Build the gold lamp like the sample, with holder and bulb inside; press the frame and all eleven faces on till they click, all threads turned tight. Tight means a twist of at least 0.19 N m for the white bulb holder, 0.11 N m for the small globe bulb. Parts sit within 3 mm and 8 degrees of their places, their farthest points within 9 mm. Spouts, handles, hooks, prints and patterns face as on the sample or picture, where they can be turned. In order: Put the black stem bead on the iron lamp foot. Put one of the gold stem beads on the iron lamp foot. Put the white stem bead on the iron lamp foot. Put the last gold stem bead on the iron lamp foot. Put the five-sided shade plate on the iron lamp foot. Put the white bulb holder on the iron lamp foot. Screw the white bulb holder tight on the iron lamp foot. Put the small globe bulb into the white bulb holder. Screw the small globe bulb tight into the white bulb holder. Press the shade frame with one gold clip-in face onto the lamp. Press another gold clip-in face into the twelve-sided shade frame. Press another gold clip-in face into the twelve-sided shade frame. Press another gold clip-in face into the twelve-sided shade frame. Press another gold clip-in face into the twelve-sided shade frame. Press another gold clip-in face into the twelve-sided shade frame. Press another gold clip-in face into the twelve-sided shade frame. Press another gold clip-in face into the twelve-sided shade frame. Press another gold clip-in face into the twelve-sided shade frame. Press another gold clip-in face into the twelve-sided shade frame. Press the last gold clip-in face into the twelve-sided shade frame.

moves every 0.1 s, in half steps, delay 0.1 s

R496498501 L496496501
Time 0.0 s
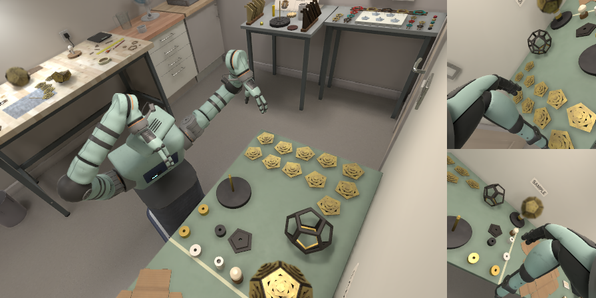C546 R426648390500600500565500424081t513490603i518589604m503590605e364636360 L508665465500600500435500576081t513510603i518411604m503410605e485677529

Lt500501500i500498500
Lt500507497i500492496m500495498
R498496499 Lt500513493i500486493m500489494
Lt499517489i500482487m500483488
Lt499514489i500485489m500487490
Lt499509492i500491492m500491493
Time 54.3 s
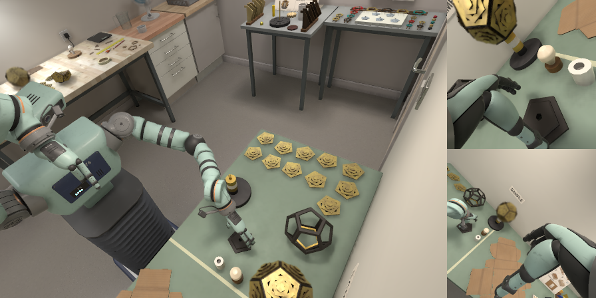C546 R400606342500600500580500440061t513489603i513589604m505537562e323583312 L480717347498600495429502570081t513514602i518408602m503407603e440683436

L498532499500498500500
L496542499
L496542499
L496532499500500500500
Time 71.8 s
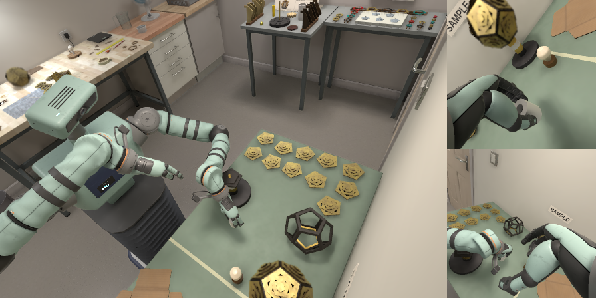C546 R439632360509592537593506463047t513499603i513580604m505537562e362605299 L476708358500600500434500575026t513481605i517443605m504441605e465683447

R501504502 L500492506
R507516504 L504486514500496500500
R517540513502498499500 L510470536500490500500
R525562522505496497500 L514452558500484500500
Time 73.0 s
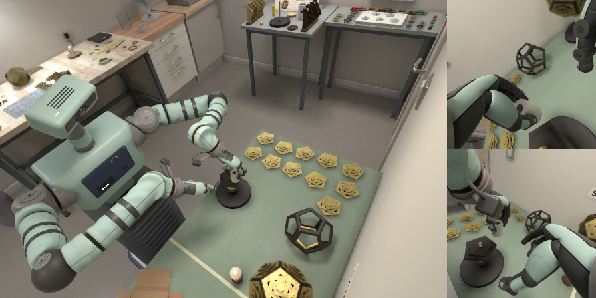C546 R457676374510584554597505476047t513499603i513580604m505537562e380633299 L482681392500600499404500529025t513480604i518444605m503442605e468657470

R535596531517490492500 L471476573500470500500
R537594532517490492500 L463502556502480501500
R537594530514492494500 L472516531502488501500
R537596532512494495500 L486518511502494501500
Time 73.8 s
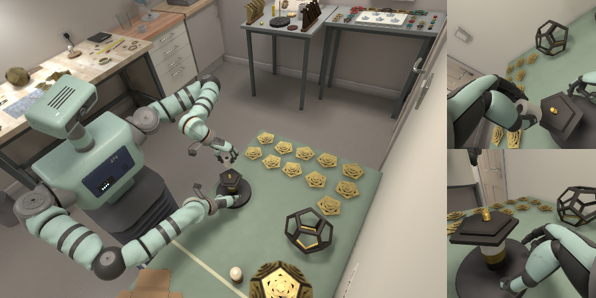C546 R473717390507571570599501489047t513499603i513580604m505537562e390671314 L475681407501600500400501508025t513480604i518444605m503442605e462644483

R502512509 L496496499
hold
hold
R498496499501500498500
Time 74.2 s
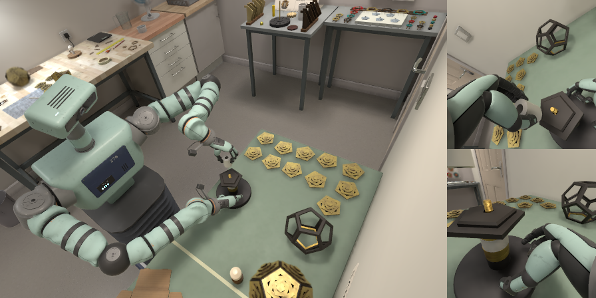C546 R474720392508571570599500489047t513499603i513580604m505537562e391674318 L475681407500600500400500507025t513480604i518444605m503442605e462644483

hold
hold
L497500495
L497504489
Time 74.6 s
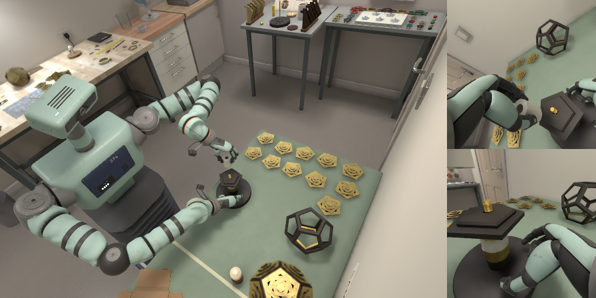C546 R474720392508571570599500489047t513499603i513580604m505537562e391674318 L475681407500600500400500507025t513480604i518444605m503442605e462644483

L496510478502500499500
L496518472504500499500e521528462
L497522476504500499500e517532470
L496522484
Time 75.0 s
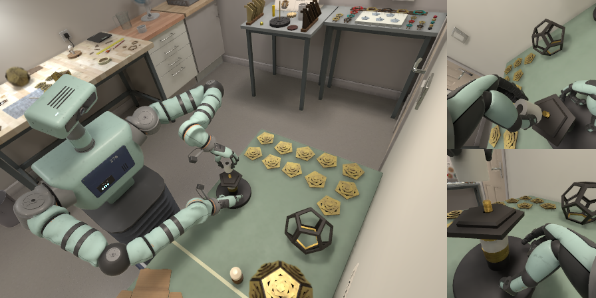C546 R474720392508571570599500489047t513499603i513580604m505537562e391674318 L475685402501600502400500507025t513480604i518444605m503442605e465647477

L496520493
L494518498
L496514501
L498512499
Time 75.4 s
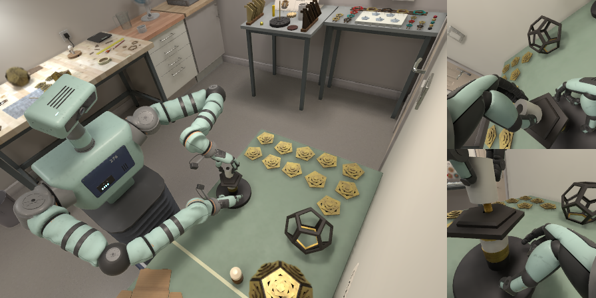C546 R474720392508571570599500489047t513499603i513580604m505537562e391674318 L475690401501600503400501507025t513480604i518444605m503442605e467651474

L496510499
L496504499
L496502501
hold
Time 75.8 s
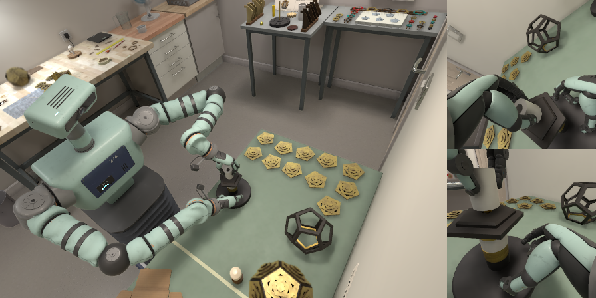C546 R474720392508571570599500489047t513499603i513580604m505537562e391674318 L475691401501600502400501507025t514480604i518444605m503442605e467653475

hold
R497502503 L498502499500518500500
R498508508 L496502501500536500500
R499512512 L495502503500552500500
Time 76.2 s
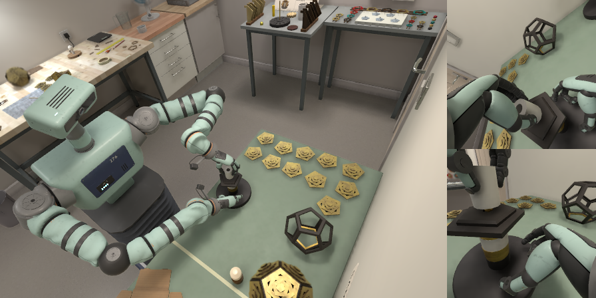C546 R474721392508570570599500489047t513499603i513580604m505537562e391674319 L475692401501600502401501516025t514480604i518444605m503442605e466654476

R499516512 L496502501500566500500e469528558
R498516508 L495502503500580500500
R499512504 L497502503500592500500t500481495i499511497e459520557
R498510501t499500500 L498502501501596498500
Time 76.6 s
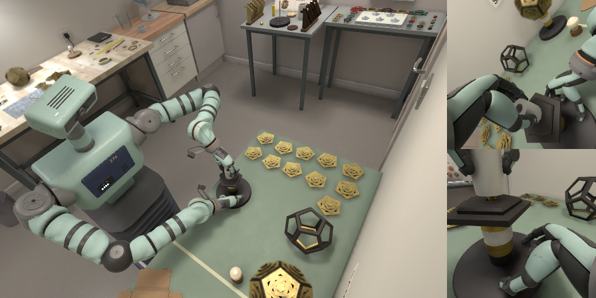C546 R474724394508570571599500489047t514498603i513580604m505537562e391677321 L475692401502600502424500564025t514480604i518444605m503442605e459658488

R497510503t498500500 L499502504499594498500e476530526
R499510504t497500500 L501502502498586499500
Rt496499500i498499500 L502502501498574499500t500485496i499509498m501506498
Rt495499500 L502502501500558500500t500495499i500503499m500502499
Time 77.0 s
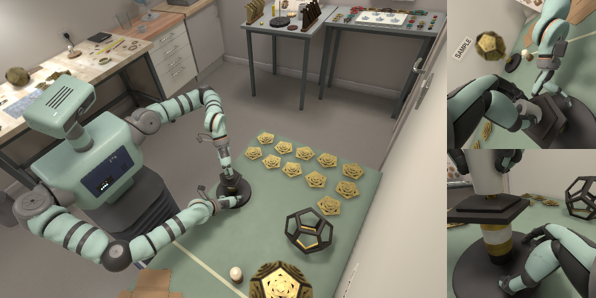C546 R474724394508570571599500489047t515499603i514581604m505537562e391677321 L474692401503600500481501598025t514481604i518444605m503442605e454663494

Ri497499500 L502502501500542500500t499500500i500499500m500499500e506526485
Rt494499499i497499499 L502500501500524500500t499501500i500498500m500498500
Lt499501500i500498500m500497500
Ri497499499 Lt499501500i500497500m500497500
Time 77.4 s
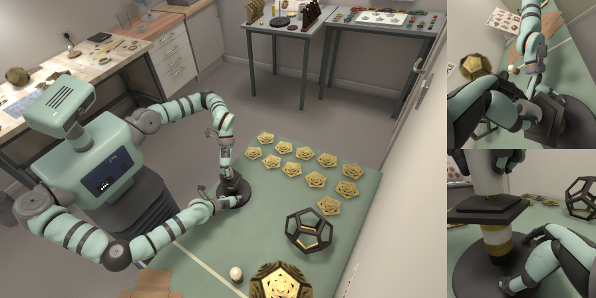C546 R474724394508570571599500489048t515498602i514580603m505537562e391677322 L474692402503600499507501600029t515483605i518442605m503441605e455667492

Rt493500500i496499500 L500496500t499505499i500493500m500494500
Lt498509500i500490501m500492501
L498494499t498507500
Rt493501500 L500492500t499503500i500496500
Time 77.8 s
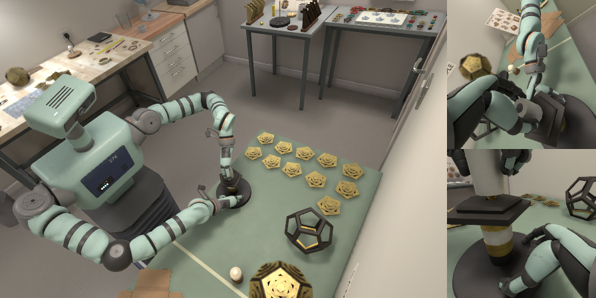C546 R474724394508570571599500489048t514498602i513580603m505537562e391677322 L475692402503600499507501600042t513489604i518434606m503434605e455667492

L500492500
Rt492501500 L498492499
L498492501
Rt493501500
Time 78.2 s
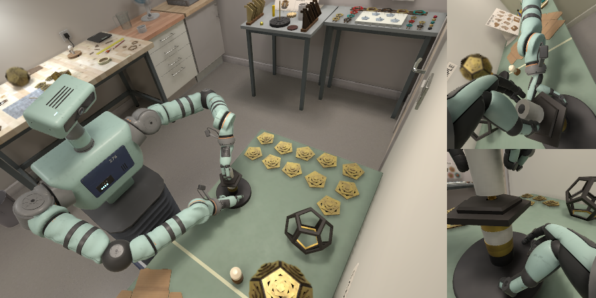C546 R474724394508570571599500489048t514498603i513580603m505537562e391677322 L475691402503600499507501600046t513490604i518432605m503431605e456666491

Ri497499501
Rt494501500
Rt495501500
Ri497499500
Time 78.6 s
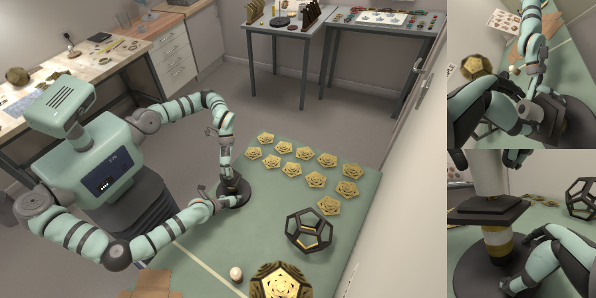C546 R474724394508570571599499489047t514498603i513580604m505537562e391677322 L474690402503600499507501600046t513490604i518432605m503431605e455666492

Rt496501500
Ri497499499 L502498499
hold
Rt495502500 L502500501
hold
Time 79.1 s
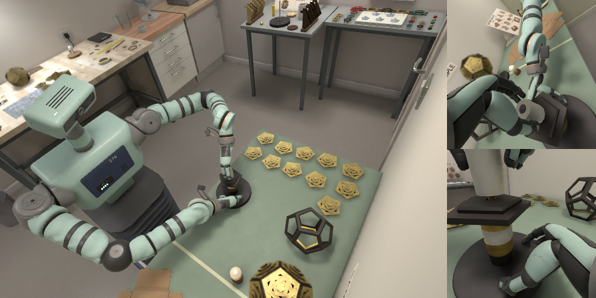C546 R474724394508570571599499489047t514498603i513580604m505537562e391677322 L475690401503600499507501600046t513490604i518432605m503431605e456666491

hold
hold
L498490491501500502500
L499486481503500505500
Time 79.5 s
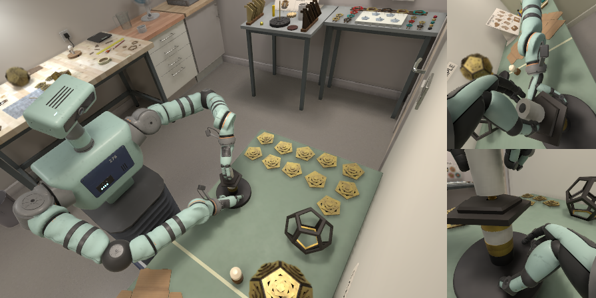C546 R474724394508570571599500490047t514499603i513581603m505537562e391676321 L475690401502600499507501600046t513490604i518432605m503431605e456666491

Ri497498500 L512490481501496504500
L526496481499490502500
L524496476500488500500
L515496469500486500500t499495500
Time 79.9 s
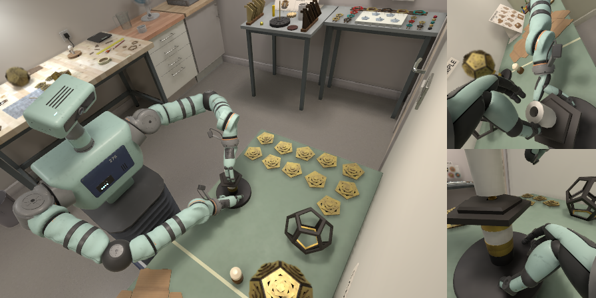C546 R474724394508570571599500490047t514499603i513581603m505537562e391676321 L479689397500600500502500600050t512494604i518432605m503431605e459666487

Ri497498500 L502498465500486500500t501494500
Ri497498500 L489498468500488500500t502493500
L476496476498488499500t503495501
L470498489498486499500t504497501
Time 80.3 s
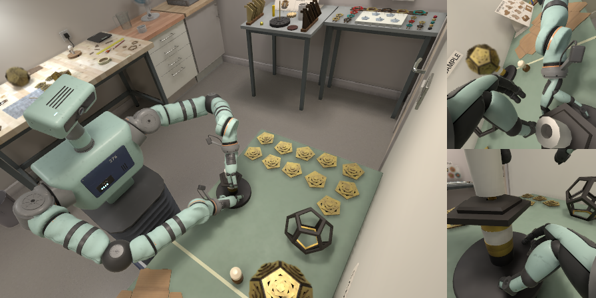C546 R474724394508570571599500490047t514499603i513580603m505537562e391676321 L478689390500600500493500600044t510488604i518432605m503431605e462666481

L470498504500486500500
L473498515500486500500t503501500
L481498524500488500500t502503500
Ri497497500 L491500531500488500500t500503500
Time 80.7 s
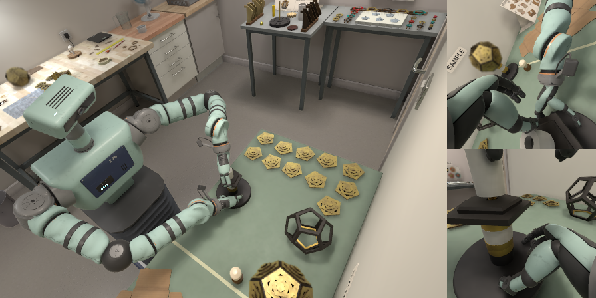C546 R474724394508570571599500490047t514499603i513580603m505537562e391676322 L472689392500600500482500598042t514486605i518432605m503431605e461664484

L503500532500488500500t498503500
L516498532500488500500t498503500e484494527
L526498524500488500500
R499512502t495501500 L533500514500488500500t497502499
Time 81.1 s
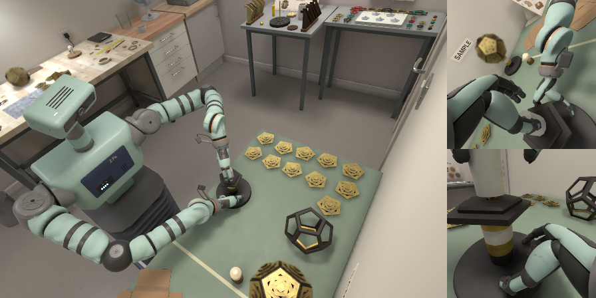C546 R474724394508570571599500490047t514499603i513581603m505537562e391677321 L474689398500600500473500596046t515490605i518432605m503431605e457661491

L537500500500486500500
L535498487500486500500t497497499
L524498476500488500500t498496500
L513498468500488500500t499495500
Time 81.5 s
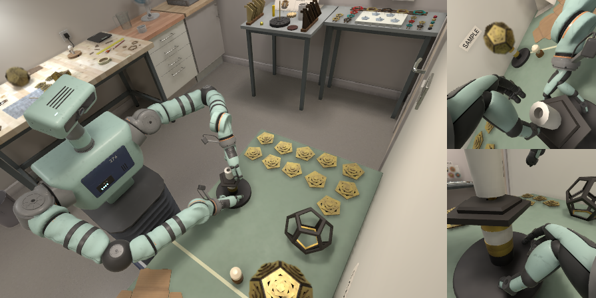C546 R474724394508570571599500490047t514499603i513580603m505537562e391677321 L482689398500600500463500593049t511494604i518432605m503431605e458661490

Rt496501500 L499498466500488500500t501495500
Ri497497501 L488498471500488500500t503496500
L477498479500486500500t504497501
Rt495501500 L470498489500486500500t505500501
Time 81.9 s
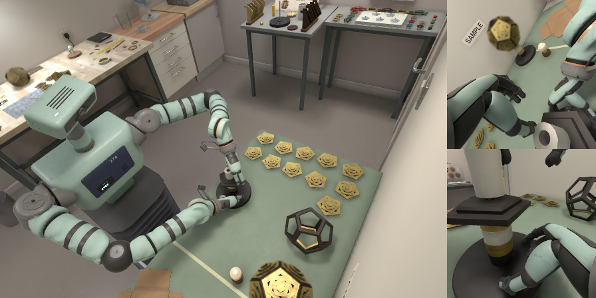C546 R474724394508570571599499490047t514498603i513580604m505537562e391677321 L481689391499600500455500589043t509487604i518432605m503431605e461663484

L468498503500488500500
L473498515500488500500t503503501
Ri496498499 L480500525500488500500t502504500
L490500533500488500500t500503500
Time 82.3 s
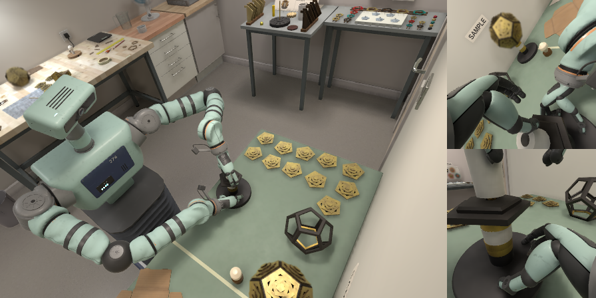C546 R474724394508570571599499489047t514498603i513579604m505537562e391677321 L475689392500600500446500584044t514488605i518432605m503431605e461660484

L503498534500488500500t499502500
L515498534500488500500t497502500e483488524
L526498526500486500500
L533500516500486500500t496500499
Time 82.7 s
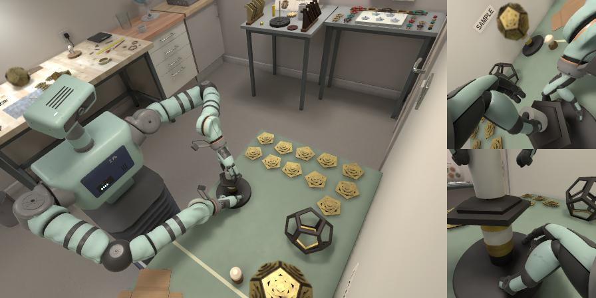C546 R474724394508570571599500490047t514499603i513580604m505537562e391676322 L477689399500600500438500579047t515492605i518432605m503431605e457656491

L535500500500488500500
Ri497497500 L533498487500488500500t498496499
L523498478500488500500
L513498470501488498500t501495500
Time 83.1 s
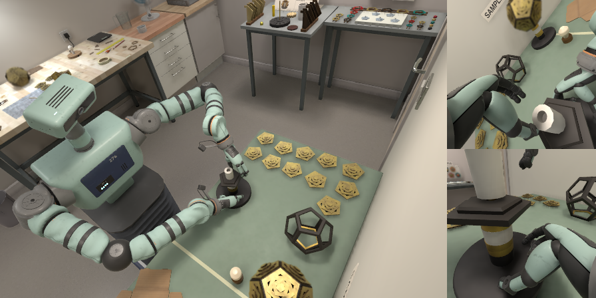C546 R474724394508570571599500490047t514499603i512580603m505537562e391676322 L484690399500600500431500572048t510493604i518432605m503431605e458657490

L501498469501488498500t503496501
Rt495500499 L488498471500486500500t504497501
L475498478500486500500t505499501
L468498489500488500500t505501501
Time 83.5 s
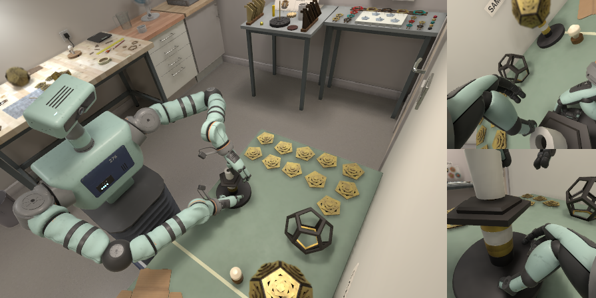C546 R474724394508570571599499490048t514498603i513580603m505537562e391676322 L484690393500600500424500565042t510486604i518432605m503431605e462659482

Rt496501500 L467498505500488500500t504503500
L470498516500488500500t502504500
L478498525500488500500t500505500
L490498535500488500500t499504500
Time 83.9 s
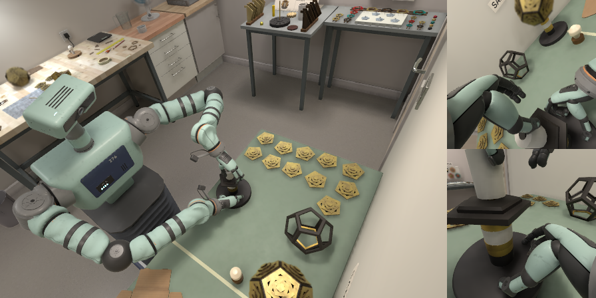C546 R474724394508570571599499489048t514498603i513580603m505537562e391677322 L477690394500600500418500557044t515488605i518432605m503431605e463658481

L502498536500486500500t498502500
L513498533500486500500t497501500
L526500526500488500500t497500500
L533500516500488500500t496498500
